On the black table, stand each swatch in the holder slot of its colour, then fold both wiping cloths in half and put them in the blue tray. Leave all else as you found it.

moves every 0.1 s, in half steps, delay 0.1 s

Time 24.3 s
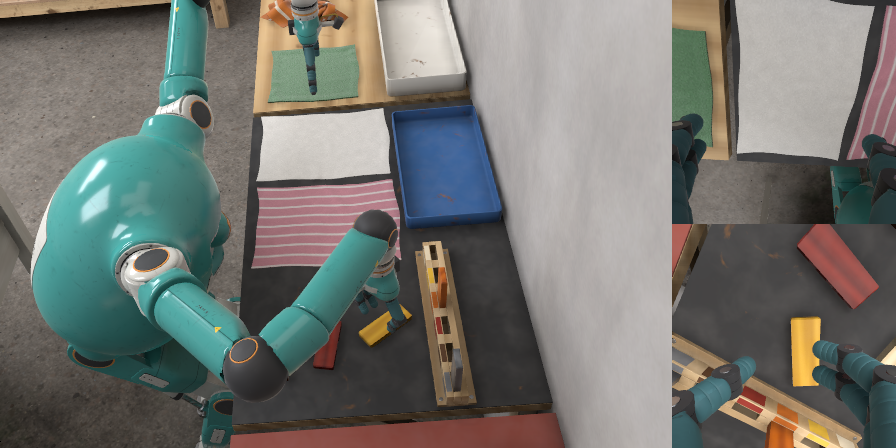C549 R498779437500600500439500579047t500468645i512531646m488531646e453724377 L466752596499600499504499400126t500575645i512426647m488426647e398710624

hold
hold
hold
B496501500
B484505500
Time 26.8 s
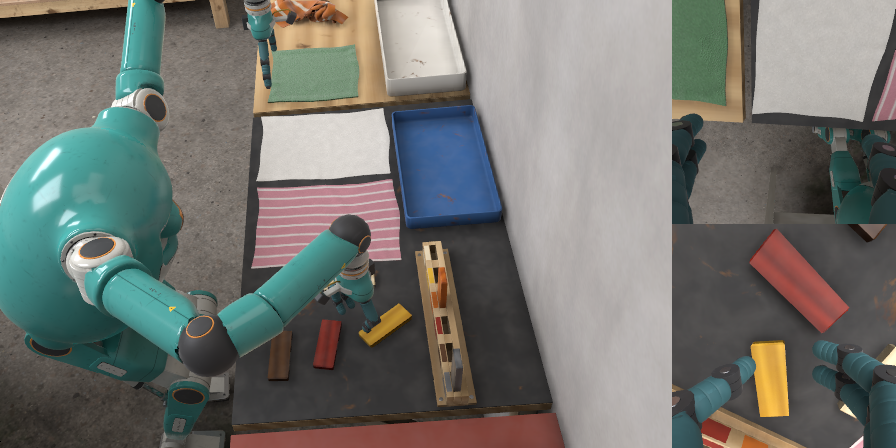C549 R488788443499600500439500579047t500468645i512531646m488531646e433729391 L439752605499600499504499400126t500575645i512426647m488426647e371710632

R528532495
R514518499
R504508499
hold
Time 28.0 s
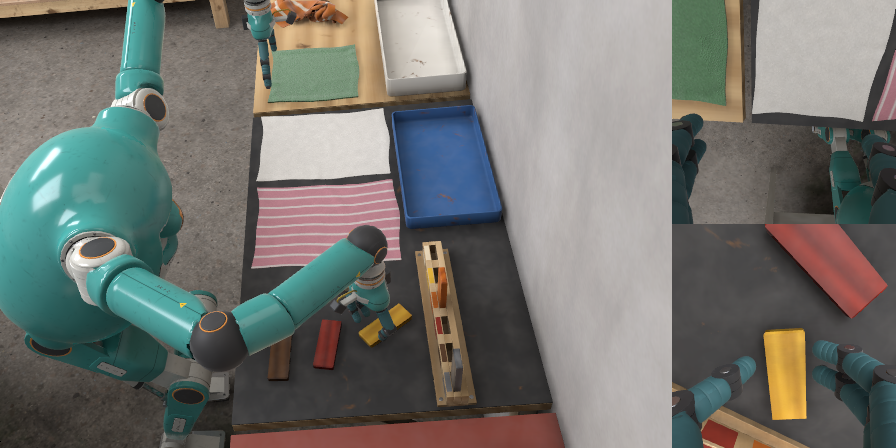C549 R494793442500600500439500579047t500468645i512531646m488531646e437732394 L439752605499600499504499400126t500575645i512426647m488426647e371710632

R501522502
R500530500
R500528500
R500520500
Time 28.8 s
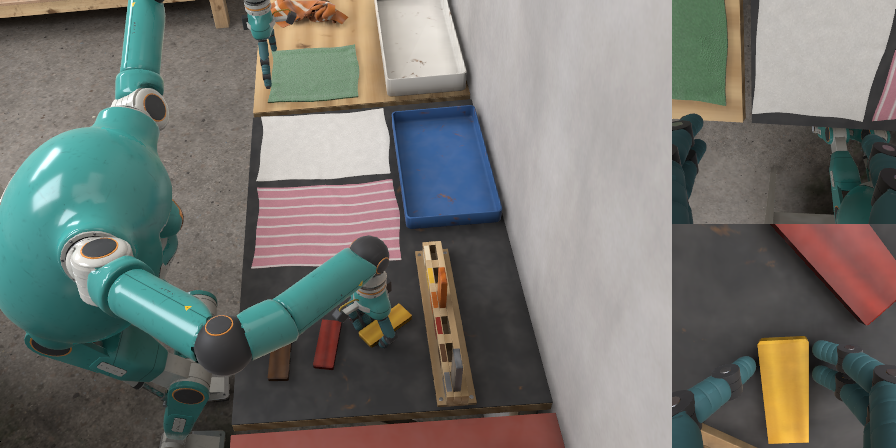C549 R494800443499600500438500579047t500468645i512531646m488531646e438735394 L439752605499600499504499400126t500575645i512426647m488426647e371710632

R500500500t500504500i500495500m500495500
R501500502
Rt500504500i500495500m500495500
Rt500504500i500495500m500495500
Rt500499500i500495500m500495500
Rt500502500i500498500m500498500
R502498499t500510497i500494498m500494498
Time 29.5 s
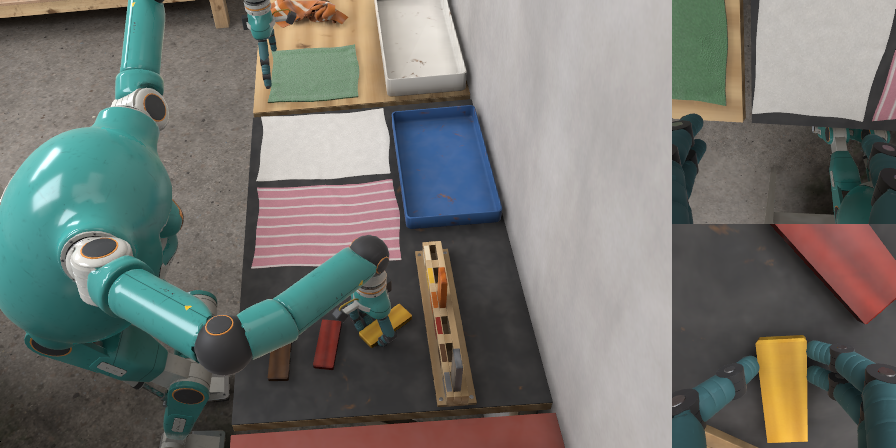C549 R494800443499600500438499579038t500470645i512525647m488525647e438735395 L439752605499600499504499400126t500575645i512426647m488426647e371710632

Rt500517495i500491497m500491497
R500498500t500517495i500489497m500489497
R500496500i500488497m500488497
R503482501
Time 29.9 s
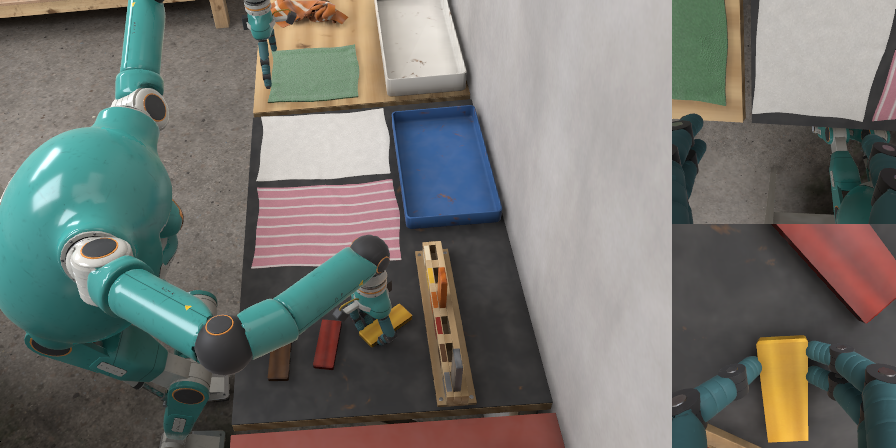C549 R494800443499600500438499579035t500473645i512525646m488525646e438735395 L439752605499600499504499400126t500575645i512426647m488426647e371710632

R506468504499498498500
R514450514500486496500
R523438521500472494500
R531436529498456484500
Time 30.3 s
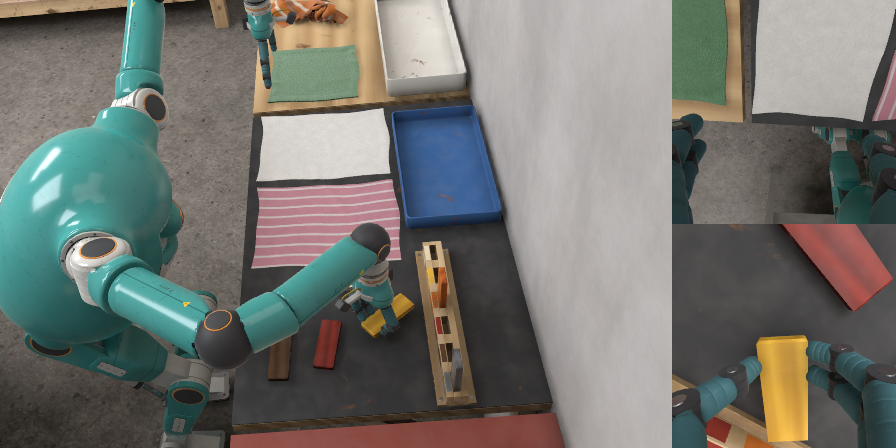C549 R497792445502600500433501574035t500473645i512525646m488525646e438733396 L439752605499600499504499400126t500575645i512426647m488426647e371710632

R534442532495442472500e498474507
R533450530492436464500e493478498
R531458529487434462500e491484495
R528466528483436462500e490490491
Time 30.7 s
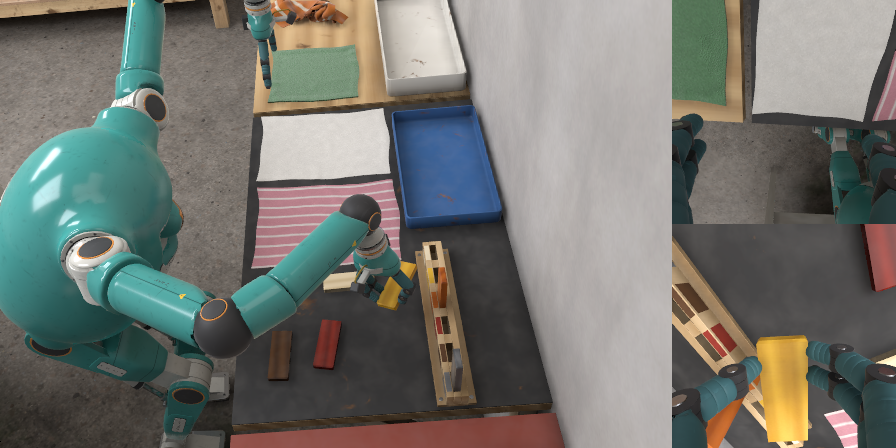C549 R504780451523597501411520540035t500473645i512525646m488525646e438728398 L439752605499600499504499400126t500575645i512426647m488426647e371710632

R528470528480438461500e490490491
R525474527476440460500
R524478523471442460500
R524480523466446457500
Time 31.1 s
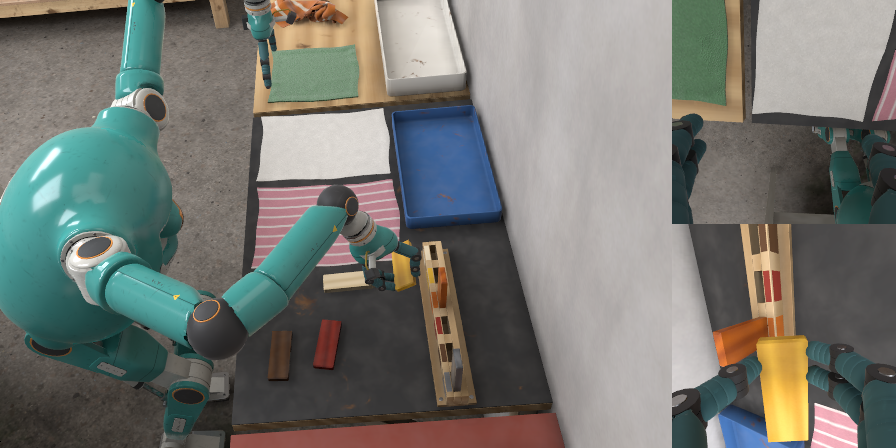C549 R510773457550587502414550492035t500473645i512525646m488525646e437726396 L439752605499600499504499400126t500575645i512426647m488426647e371710632

R522484524462448457500
R521486522458452458500
R521488522455456457500
R521492522451460457500
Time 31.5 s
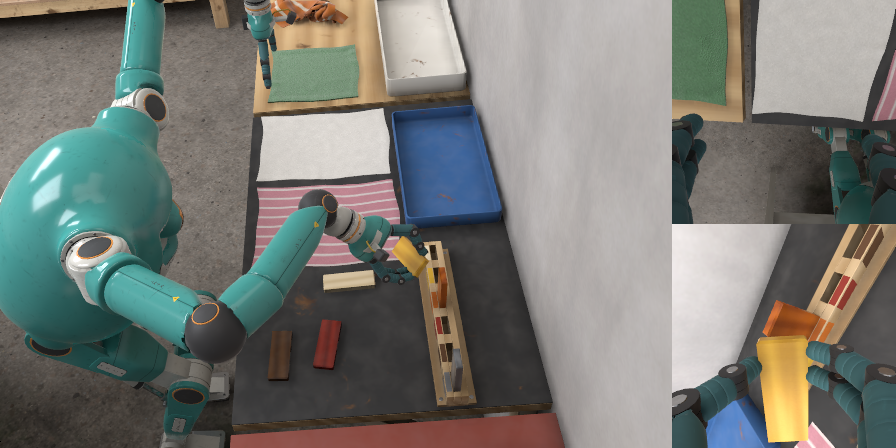C549 R516769462574567503444564447035t500473645i512525646m488525646e436727395 L439752605499600499504499400126t500575645i512426647m488426647e371710632

R521494520448462456500
R520494518446468457500
R518494519444472455500
R519498521441478454500e518512519
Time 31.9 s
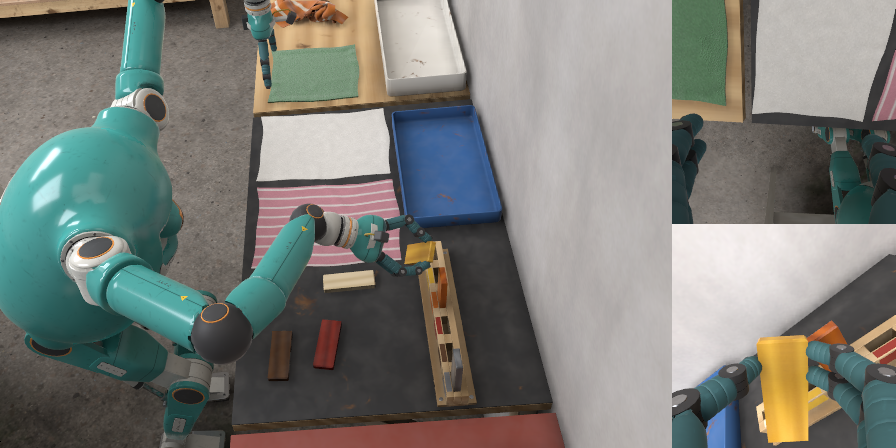C549 R520768466591541504482548414035t500473645i512525646m488525646e438729396 L439752605499600499504499400126t500575645i512426647m488426647e371710632

R518500519444482455500
R517500517447488458500
R516502513455492462500
R513514512469496471500
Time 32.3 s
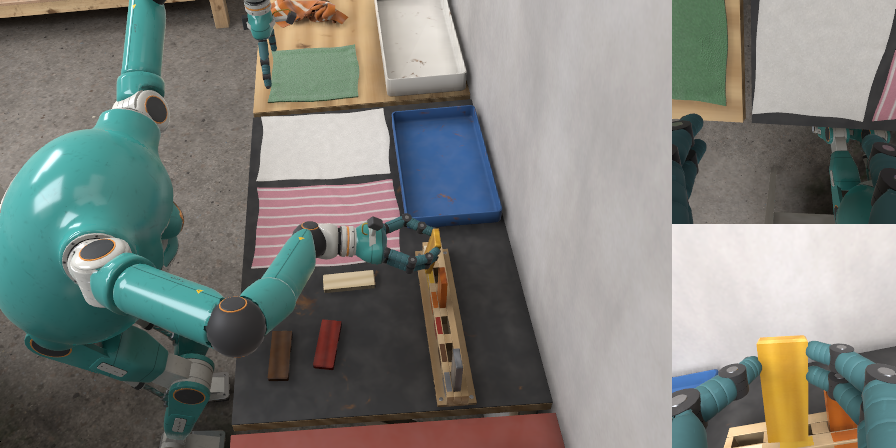C549 R524767470599512504503512401035t500473645i512525646m488525646e442733401 L439752605500600499504499400126t500575645i512426647m488426647e372711632

R510518509482498481500
R504514505492500490500
R501504502
hold
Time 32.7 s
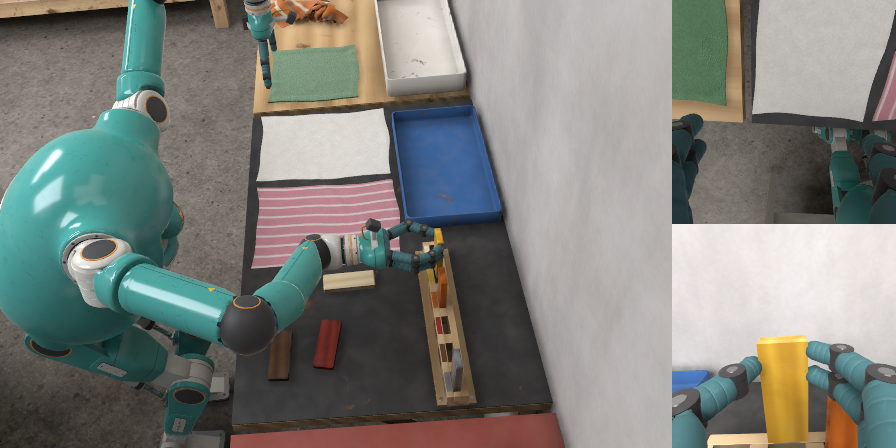C549 R526770472600500505505500400035t500473645i512525646m488525646e445737405 L439752605499600499504499400126t500575645i512426647m488426647e372711632

hold
R501506502
R501510502502502499500
R501514502
R501514502
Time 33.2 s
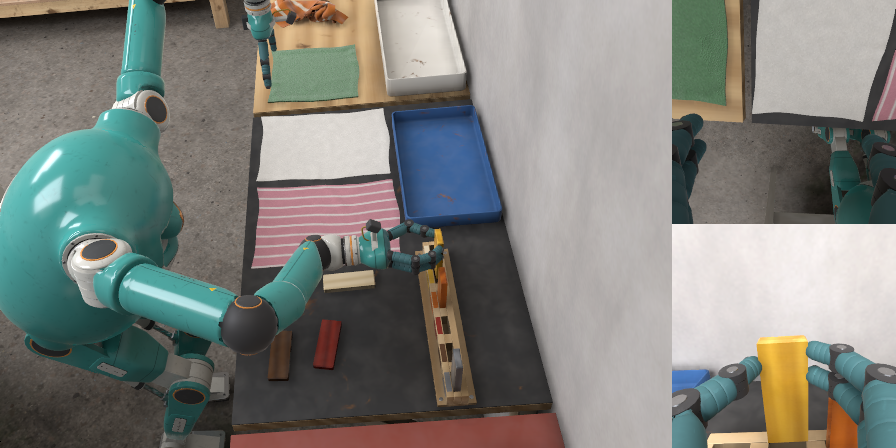C549 R526771472600500504504500400035t500473645i512525646m488525646e446738406 L439752605499600499504499400126t500575645i512426647m488426647e372711632

R501516502
R500514500
R499514498
R500516500
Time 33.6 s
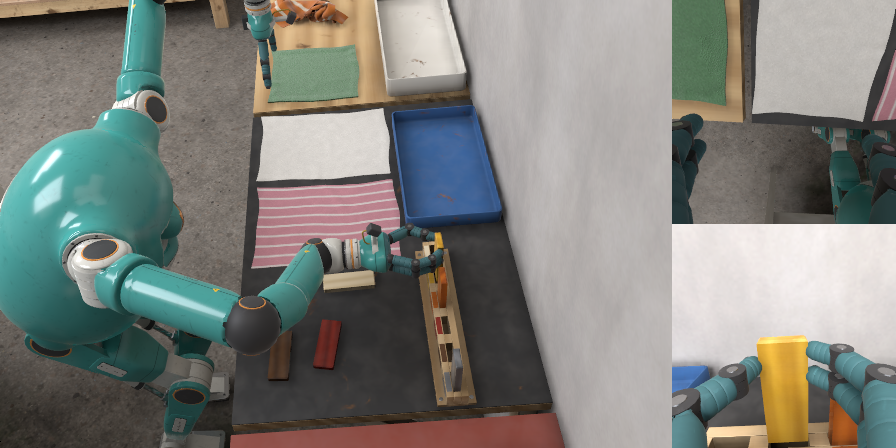C549 R526774472600500504504501400035t500473645i512525646m488525646e446740407 L439752605499600499504499400126t500575645i512426647m488426647e372711632

R500520500
R500524500
R500524500
R500518500
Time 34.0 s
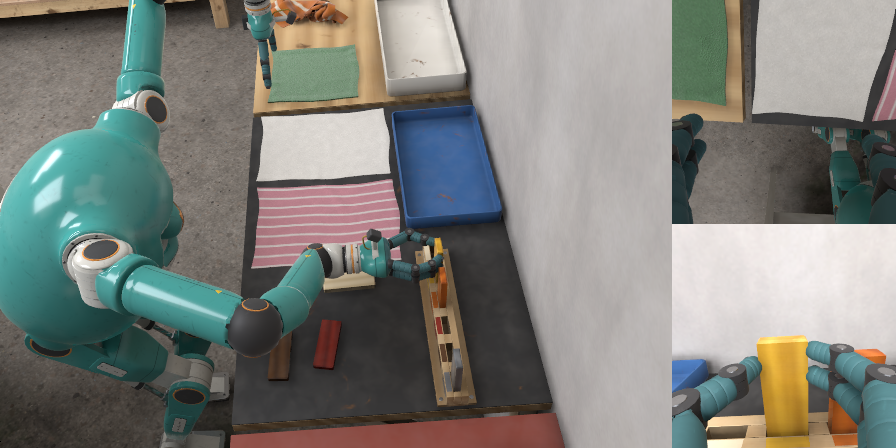C549 R526778472600500504504501400035t500473645i512525646m488525646e447743407 L439752605499600499504499400126t500575645i512426647m488426647e372711632

R500510500
R500508500
hold
hold
